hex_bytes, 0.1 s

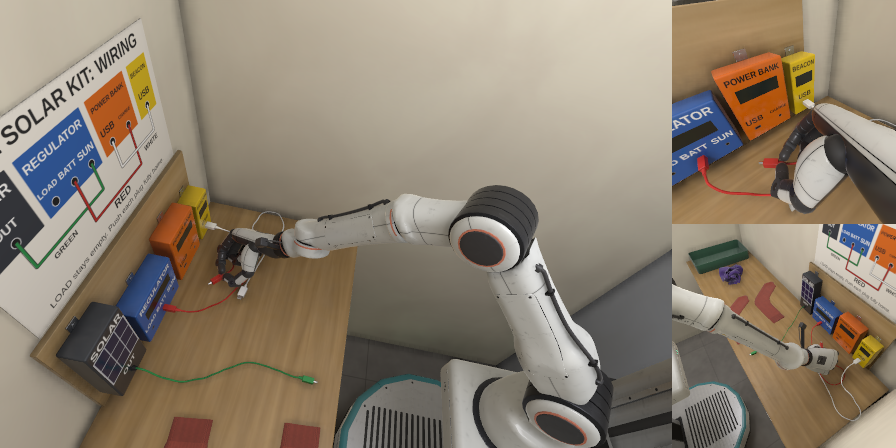R -168 829 493, -51 75 -42, -54 9 83, 0, tips 24 46 155, 27 71 157, 10 64 90, -15 61 80, -31 59 72. Camera 892, 12 75 65, 99 -16 0

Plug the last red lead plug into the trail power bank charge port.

7F68297AC79A7EA8CBFFF7FA80D7FF8007F47F9800800800800800800800800800
